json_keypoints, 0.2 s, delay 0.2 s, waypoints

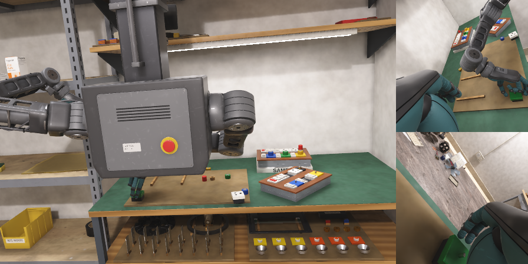R 288 179 45, -1 34 -94, -100 -2 0, 57, tips 15 11 125, 23 83 125, 6 83 126, -10 40 66. L 321 382 329, 1 1 -100, -51 86 0, 96, tips 15 12 123, 21 -106 124, 4 -106 125, -13 -107 122. Base. Camera -924 -256 538, 97 13 -21, 12 -99 -8
{"right": {"points": [289.3, 137.8, 157.9, 327.0, 179.7, 45.1, 250.0, 178.1, 45.1], "thumb": [15.0, 11.0, 124.6], "index": [23.3, 82.8, 125.4], "middle": [6.5, 83.2, 125.7], "ring": [-9.9, 40.5, 66.0]}, "left": {"points": [319.7, 381.3, 449.2, 291.6, 432.4, 329.3, 350.5, 332.4, 329.0], "thumb": [15.0, 12.0, 123.1], "index": [21.1, -105.7, 124.2], "middle": [4.0, -106.2, 125.3], "ring": [-12.5, -106.9, 121.5]}, "base": [0.0, 0.0, 0.000]}

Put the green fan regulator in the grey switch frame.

{"right": {"points": [290.3, 138.5, 155.1, 323.2, 179.2, 42.0, 255.9, 178.5, 42.2], "thumb": [15.0, 16.0, 124.6], "index": [23.3, 78.8, 125.4], "middle": [6.5, 79.2, 125.7], "ring": [-9.9, 40.2, 65.6]}, "left": {"points": [320.3, 381.3, 449.8, 291.8, 432.5, 330.1, 350.6, 332.5, 329.6]}, "base": [0.0, -0.3, 0.000]}
